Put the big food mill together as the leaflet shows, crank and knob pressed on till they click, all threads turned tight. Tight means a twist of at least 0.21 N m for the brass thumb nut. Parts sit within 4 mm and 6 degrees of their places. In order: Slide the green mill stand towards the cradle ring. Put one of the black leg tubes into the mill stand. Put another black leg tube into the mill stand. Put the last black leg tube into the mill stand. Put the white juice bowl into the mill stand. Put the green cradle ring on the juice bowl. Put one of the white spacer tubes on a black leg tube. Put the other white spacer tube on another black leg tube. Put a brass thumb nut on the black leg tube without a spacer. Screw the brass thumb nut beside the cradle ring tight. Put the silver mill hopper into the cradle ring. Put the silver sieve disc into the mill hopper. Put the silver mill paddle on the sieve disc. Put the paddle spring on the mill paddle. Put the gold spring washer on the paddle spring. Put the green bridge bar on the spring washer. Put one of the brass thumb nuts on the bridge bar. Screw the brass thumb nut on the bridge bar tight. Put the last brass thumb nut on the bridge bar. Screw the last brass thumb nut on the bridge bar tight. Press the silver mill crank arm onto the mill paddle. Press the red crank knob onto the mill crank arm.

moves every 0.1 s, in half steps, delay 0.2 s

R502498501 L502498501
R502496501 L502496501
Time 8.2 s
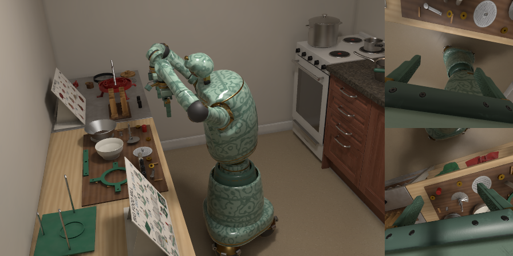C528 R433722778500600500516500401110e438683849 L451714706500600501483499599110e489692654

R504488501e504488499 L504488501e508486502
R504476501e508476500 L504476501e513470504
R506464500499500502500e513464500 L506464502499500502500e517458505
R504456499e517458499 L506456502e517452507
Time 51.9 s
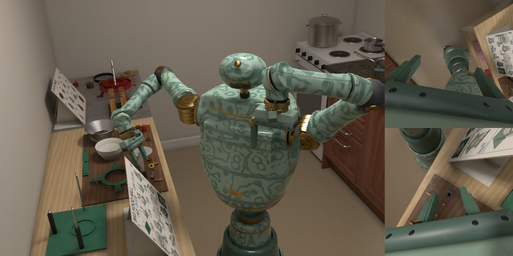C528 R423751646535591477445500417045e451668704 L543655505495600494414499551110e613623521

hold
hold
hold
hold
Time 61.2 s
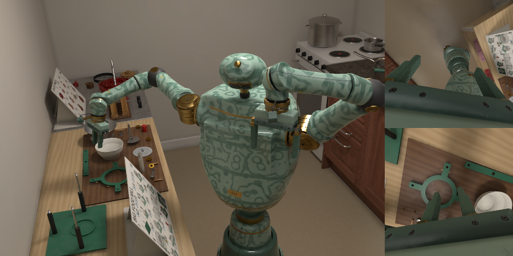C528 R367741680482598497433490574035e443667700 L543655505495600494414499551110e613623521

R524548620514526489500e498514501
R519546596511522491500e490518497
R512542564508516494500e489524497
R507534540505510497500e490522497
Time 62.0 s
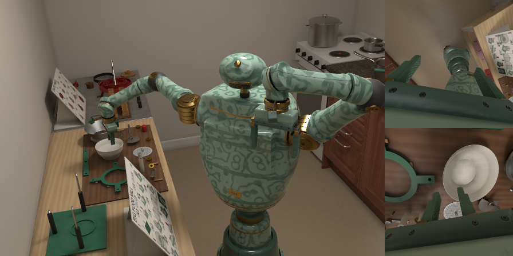C528 R375757715493599513454485588035e444673701 L543655505495600494414499551110e613623521

hold
R500508500
R502522501
R502540499
R502554499
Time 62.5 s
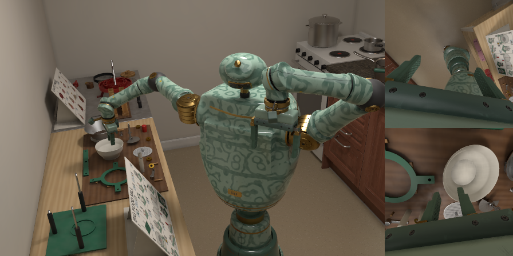C528 R375759715493599514454485588035e444673701 L543655505495600494414499551110e613623521

R501560498
R500556500
R500542500
R500524500
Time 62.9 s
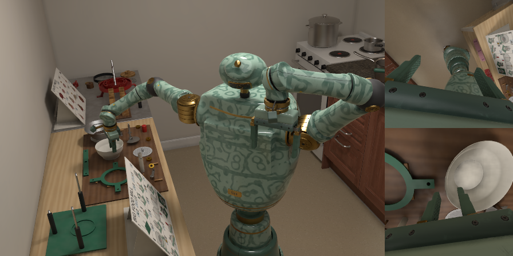C528 R375770715493599514454485588035e441679700 L543655505495600494414499551110e613623521

R500510500
hold
hold
R502498501501500498465
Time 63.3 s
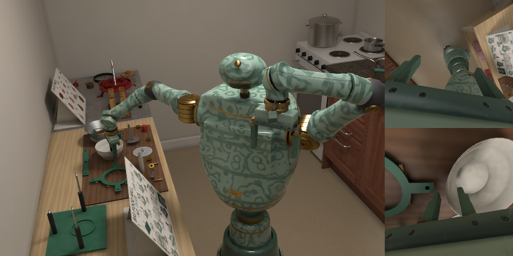C528 R375775715493599514454485587035e440683698 L543655505495600494414499551110e613623521

hold
R500500500
hold
hold
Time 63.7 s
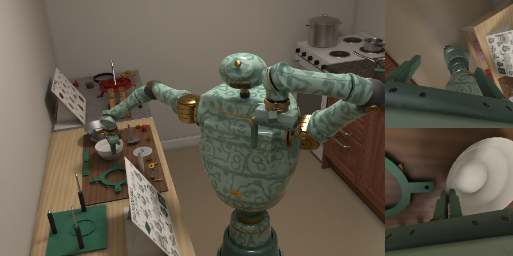C528 R375774715493599515454484587005e439682698 L544655505495600494414499551110e613623521

R499504496496498499500
hold
hold
R501480496
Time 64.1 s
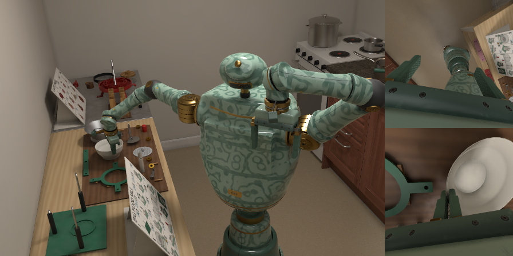C528 R375774715493598516455482587004e439682698 L544655505495600494414499551110e613623521

R501450496e517478512
R501424490496496499500e525460514
R501406482500492500500e528446513
R501396461500482500500
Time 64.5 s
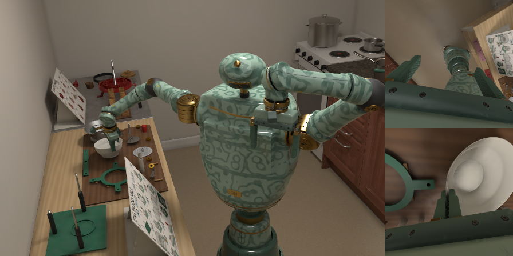C528 R375768715494599514454485587004e441679699 L543655505495600494414499551110e613623521

R499392441500474500500
R500400418502464501500
R500408398502456501500e515452498
R500426377501446502500e504462493
